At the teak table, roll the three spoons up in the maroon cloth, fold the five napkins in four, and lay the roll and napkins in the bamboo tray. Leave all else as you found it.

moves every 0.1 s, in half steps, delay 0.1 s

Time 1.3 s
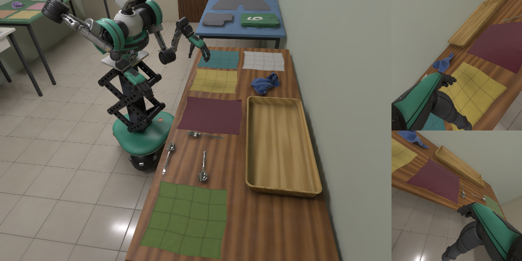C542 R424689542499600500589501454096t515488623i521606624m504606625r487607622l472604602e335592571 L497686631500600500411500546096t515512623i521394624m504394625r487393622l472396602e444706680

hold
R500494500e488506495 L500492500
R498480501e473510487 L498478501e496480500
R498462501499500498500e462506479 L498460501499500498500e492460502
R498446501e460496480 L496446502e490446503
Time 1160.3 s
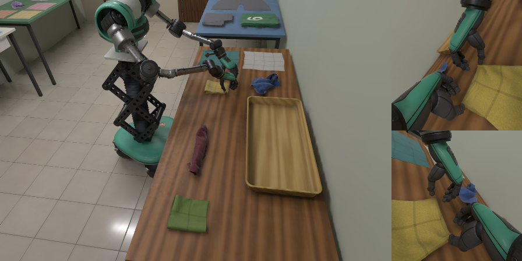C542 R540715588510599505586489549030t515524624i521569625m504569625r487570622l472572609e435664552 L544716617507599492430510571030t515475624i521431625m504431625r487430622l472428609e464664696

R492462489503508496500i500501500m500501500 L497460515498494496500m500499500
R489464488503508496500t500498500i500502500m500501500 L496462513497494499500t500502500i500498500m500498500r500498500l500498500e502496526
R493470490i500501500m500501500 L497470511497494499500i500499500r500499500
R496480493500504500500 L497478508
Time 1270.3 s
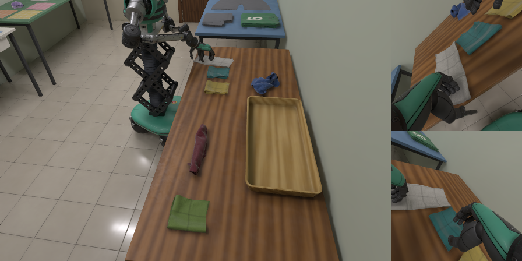C542 R510698650513599506592486537034t515522625i521571626m504571626r487571622l472573609e410637597 L494721699490599501402490517040t515481624i521426626m504426625r488425622l472424610e439688779

hold
hold
hold
L499502498501498502500i500498500
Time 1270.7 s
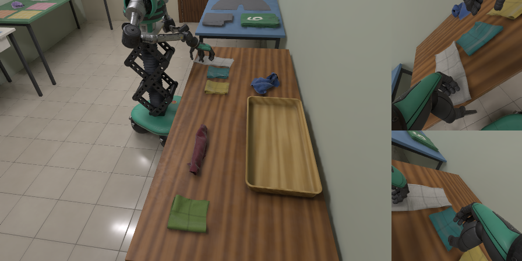C542 R510698650513599506592486537034t515522625i521571626m504571626r487571622l472573609e410637597 L494721698490599501402490515040t515481624i521427626m504426625r488425622l472424610e440688779

L499502494501496502500
L498502488500492500500
L497502481500490500500
L496502479500488500500i501498500
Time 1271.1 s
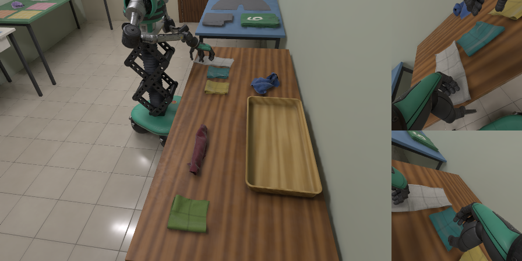C542 R510698650513599506592486537034t515522625i521571626m504571626r487571622l472573609e410637597 L494721697490599501401490511040t515481624i521426626m504426625r488425622l472424610e440688777

L496502479501488502500
L498502479501488502500
L498502479500486500500
L499502476500486500500e505496470
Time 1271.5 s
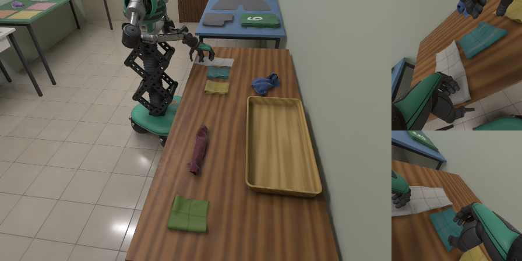C542 R510698650513599506592486537034t515522625i521571626m504571626r487571622l472573609e410637597 L493721692489599500401489503040t515481624i521426625m504426625r488425622l472424610e439688771

L499502476500486500500e513496473
L501502479500490500500e518496479
L500502487501492502500e516496487
Le511496494
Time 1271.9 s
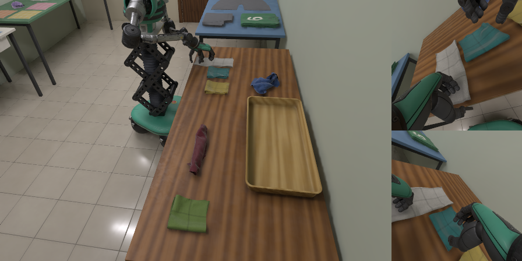C542 R510698650513599506592486537034t515522625i521571626m504571626r487571622l472573609e410637597 L493721688490600499401490494040t515481624i521426625m504426625r488425622l472424610e441687766

hold
L500502500500500500500
Li500499500
hold
R500500500 L500498500
R498500501 L500494500e511498503
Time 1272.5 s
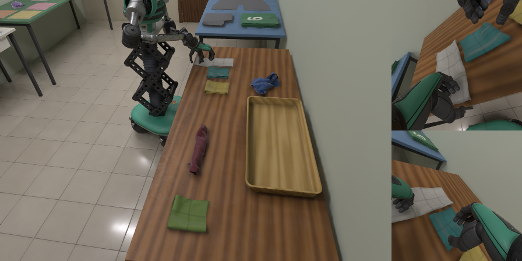C542 R510698650513599506592486537034t515522625i521571626m504571626r487571622l472573609e410637597 L493721688490599499401490493040t515481624i521426625m504426625r488425622l472424610e442686765

R495502503499498498500 L500488500e519498506
R491504505 L501482502e523496506
R488506506500498500500 L500480500i500501500e520496503
R485504506502496499500 L500482500e520494503
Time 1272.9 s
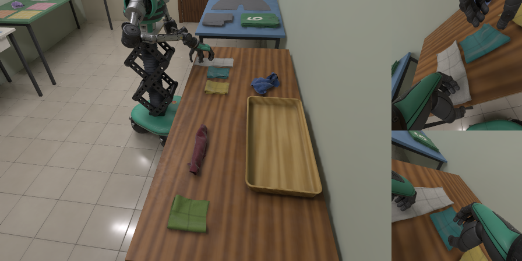C542 R509698650514599505591485538034t515522625i521571626m504571626r487571622l472573609e409636597 L493719688490599499401490493041t515481624i521425625m504426625r488425622l472424610e445686766

R483506507m500501500r500501500l501500500 L500488500500502500500l500499500e516496505
R481508507501496497500 L500494504499504498500
R479510511499496498500 L500500509498508496500i500499500m500499500
R479510511501494497500 L500500513497514495500
